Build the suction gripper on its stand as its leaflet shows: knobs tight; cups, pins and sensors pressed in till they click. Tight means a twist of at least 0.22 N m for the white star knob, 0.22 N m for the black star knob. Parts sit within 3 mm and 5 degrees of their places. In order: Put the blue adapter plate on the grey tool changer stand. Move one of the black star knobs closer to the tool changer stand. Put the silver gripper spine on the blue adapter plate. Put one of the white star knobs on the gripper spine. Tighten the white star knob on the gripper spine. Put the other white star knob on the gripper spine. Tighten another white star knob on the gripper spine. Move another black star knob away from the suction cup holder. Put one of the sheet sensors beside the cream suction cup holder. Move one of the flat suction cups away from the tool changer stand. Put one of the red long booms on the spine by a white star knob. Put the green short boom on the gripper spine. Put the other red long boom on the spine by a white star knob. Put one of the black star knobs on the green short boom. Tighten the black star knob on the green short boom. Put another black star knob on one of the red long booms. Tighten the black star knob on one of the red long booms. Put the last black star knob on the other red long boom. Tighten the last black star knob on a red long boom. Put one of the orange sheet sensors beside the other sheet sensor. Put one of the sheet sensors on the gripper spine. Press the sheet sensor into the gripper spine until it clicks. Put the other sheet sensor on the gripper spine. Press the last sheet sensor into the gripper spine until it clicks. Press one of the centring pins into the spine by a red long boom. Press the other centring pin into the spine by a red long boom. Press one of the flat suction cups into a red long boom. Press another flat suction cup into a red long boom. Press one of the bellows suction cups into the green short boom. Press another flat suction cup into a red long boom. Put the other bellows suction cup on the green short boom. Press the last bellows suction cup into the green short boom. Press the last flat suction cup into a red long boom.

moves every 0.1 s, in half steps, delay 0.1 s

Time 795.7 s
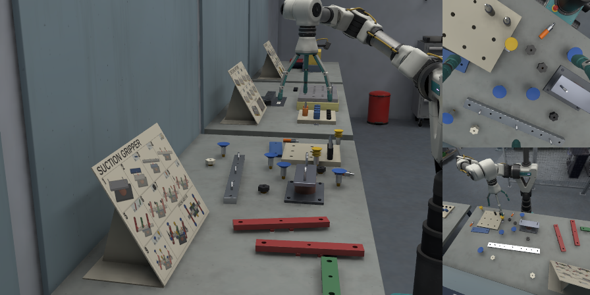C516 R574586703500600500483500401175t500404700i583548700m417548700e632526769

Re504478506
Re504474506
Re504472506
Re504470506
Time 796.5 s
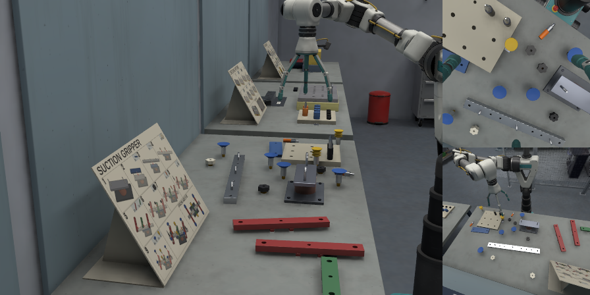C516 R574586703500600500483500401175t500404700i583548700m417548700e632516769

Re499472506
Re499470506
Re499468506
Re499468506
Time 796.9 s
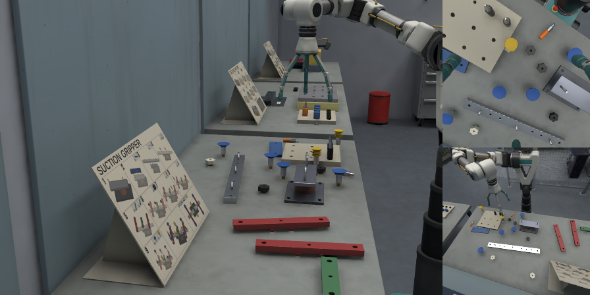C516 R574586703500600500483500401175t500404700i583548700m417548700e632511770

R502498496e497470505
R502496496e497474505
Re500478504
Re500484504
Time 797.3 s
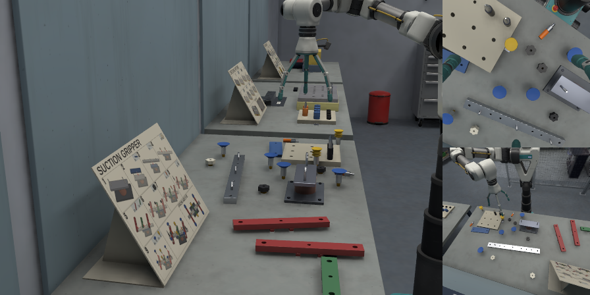C516 R574586703500600500483500401175t500404700i583548700m417548700e631505770

hold
Re502492505
hold
hold
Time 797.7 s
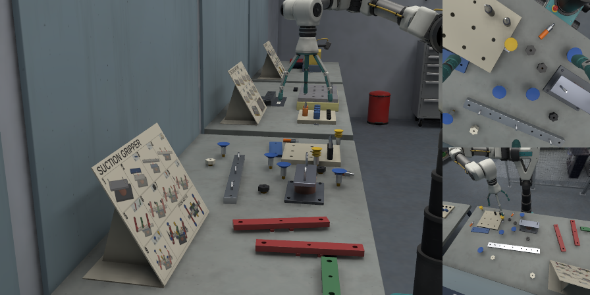C516 R574586703500600500483500401175t500404700i583548700m417548700e631503770

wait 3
R501496498
R498496499500496500500
R495496502500492500500
R490496506499488502500
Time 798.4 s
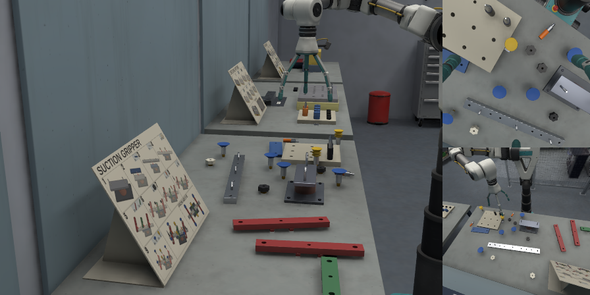C516 R574586703500600500484500401175t500404700i583548700m417548700e631502770

R487498509499482502500
R482498513498476504500
R478498518500472504500
R472498524500466504500
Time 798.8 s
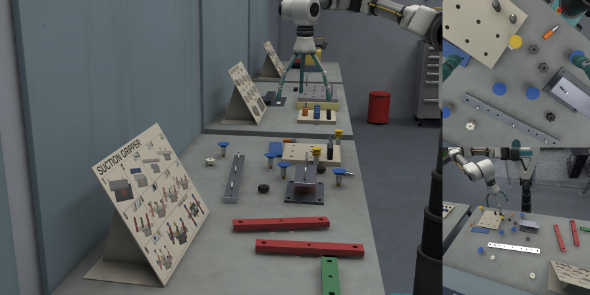C516 R571586705499600499493499400175t500404700i583548700m417548700e631503771

R469500529500462504500
R468500533500456504500
R465502538500454504500e504530513
R462502544500450504500e507534517
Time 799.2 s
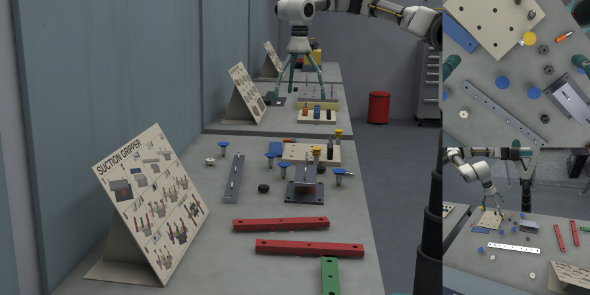C516 R566586710497600498514499401175t500404700i583548700m417548700e632505772

R461504550500446504500e509536518
R460504556502442505500e510530516
R463506560502440505500e512532517
R465508565504438506500
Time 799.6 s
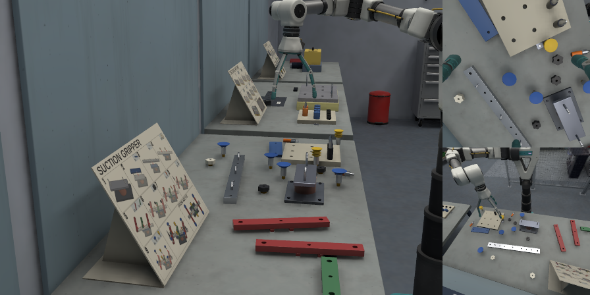C516 R559587718496600497544499410175t500404700i583548700m417548700e632510774

R466510570504436505500
R470512577504434505500
R473514580504434505500e514534516
R476516582504432505500e514536516
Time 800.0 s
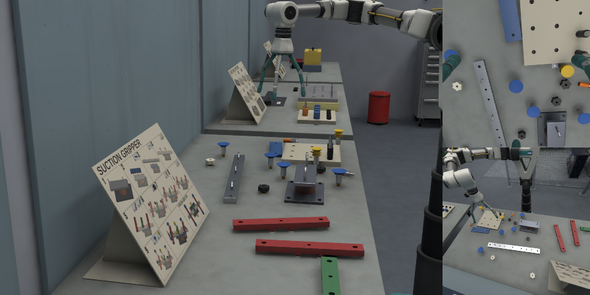C516 R553589730495600497573501432175t500404700i583548700m417548700e634515777

R482518585507432504500e514538516
R484518588507432504500e517530515
R490520589508434502500e515532514
R495522589506436501500
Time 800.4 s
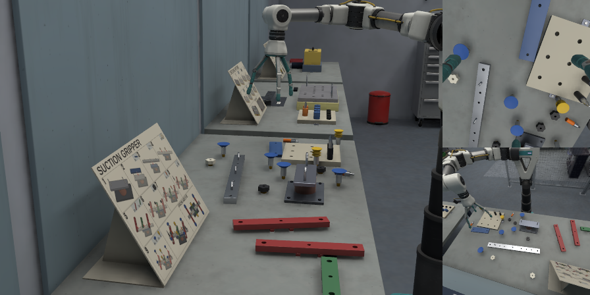C516 R549592744494600497593505465175t500404700i583548700m417548700e636520779

R499520589504438500500
R503522587504438500500
R508524585505440498500
R512522582505444498500e514530512
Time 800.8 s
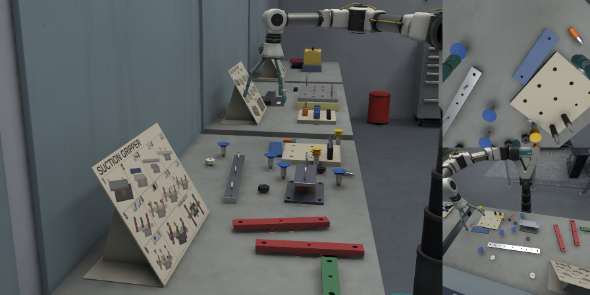C516 R548596760495600497600505501175t500404700i583548700m417548700e639524781

R514522579505446498500
R516522573504450497500
R519520568504454497500
R520518562504458497500
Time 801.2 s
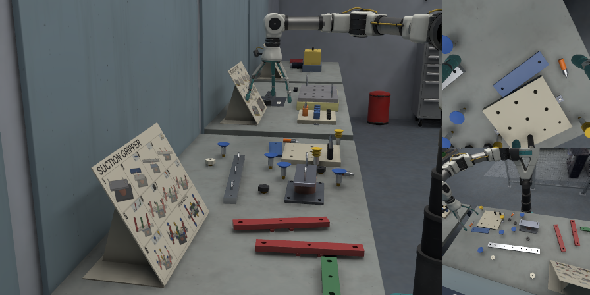C516 R550600774497600499595503532175t500404700i583548700m417548700e641528783

R519516555504462497500e511518505
R518514548503466499500e506520505
R518512540501472498500e509520505
R516508535501476498500
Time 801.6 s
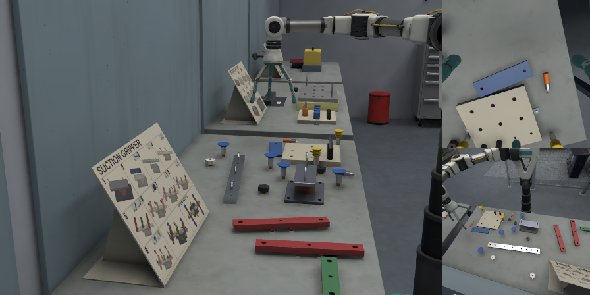C516 R553604784499600500585501553175t500404700i583548700m417548700e643530784

R516506526501482498500
R512504517501486498500
R506500510
hold
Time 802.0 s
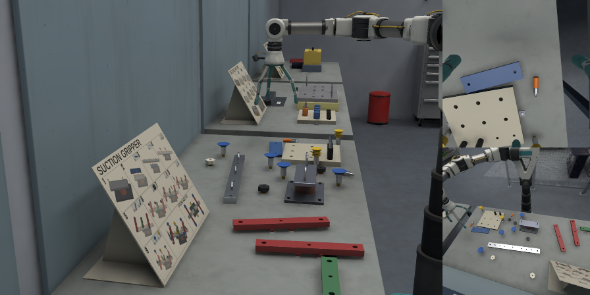C516 R555606790500600500578500563175t500404700i583548700m417548700e645531785

hold
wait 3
R505496496
R505494494
hold
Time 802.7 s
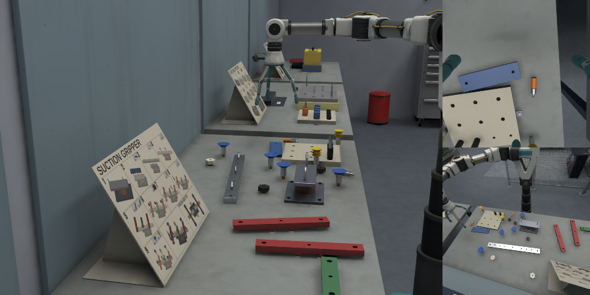C516 R555606790500600500577500564175t500404700i583548700m417548700e645532785

R503494495
hold
hold
R504526497503500504500t500504500i497498500m503498500
R505560496504498506500t500509500i492495500m508495500
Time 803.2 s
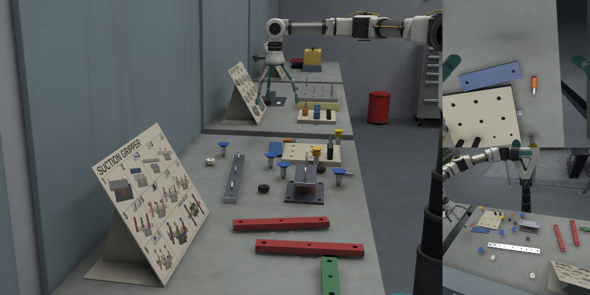C516 R556605790500600500577500564175t500404700i583548700m417548700e645531785

R506594496504500509500t500512500i490494500m510494500
R506612496506500510500t500511500i490495500m510495500
R505618496505500512500t500511500i490495500m510495500
R505616496505500512500t500511500i490495500m510495500
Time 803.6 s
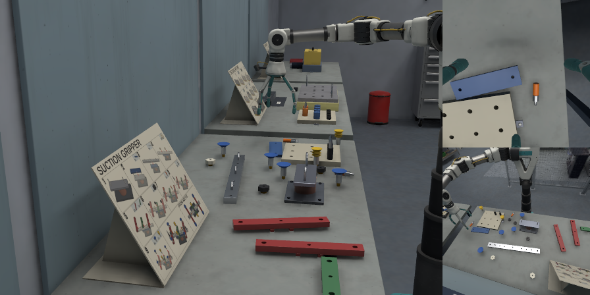C516 R556618790496600502576501564154t500417700i572542700m428542700e648536786

R505600496505500512500t500511500i491494500m509494500
R504578497504500509500t500511500i491494500m509494500
R504546497t500511500i491494500m509494500
R504520497t500511500i490495500m510495500
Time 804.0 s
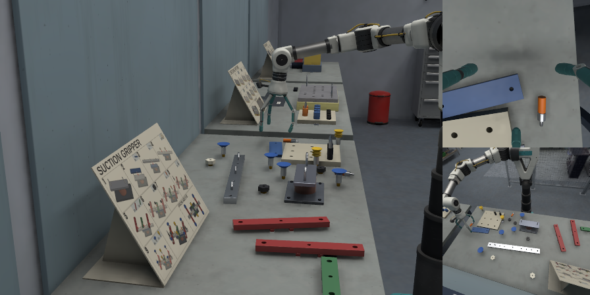C516 R555636790491599505576504564126t500431700i560535700m440535700e650543787

Rt500503500i500501500m500501500
Rt500513500i484491500m516491500
Rt500502500i498499500m502499500
Rt500503500i497498500m503498500
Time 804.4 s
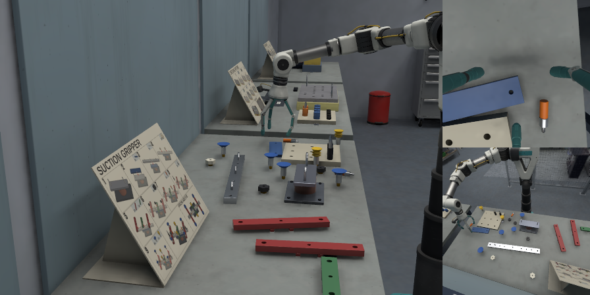C516 R556639790489599506576504565107t500441700i552531700m448531700e650544787

Ri503501500m497501500
R501508498
R501530498501500503500
R500548500
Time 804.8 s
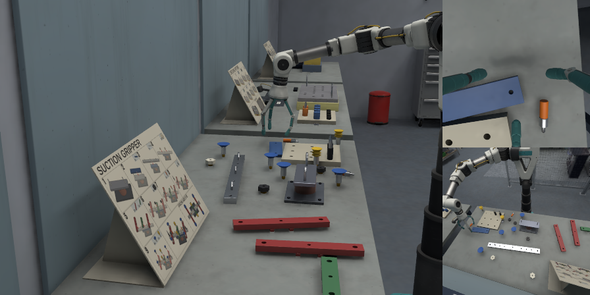C516 R556639790489599506576505565099t500444700i549528700m451528700e650544787

R500556500
R494546499
R485528499
R471510499
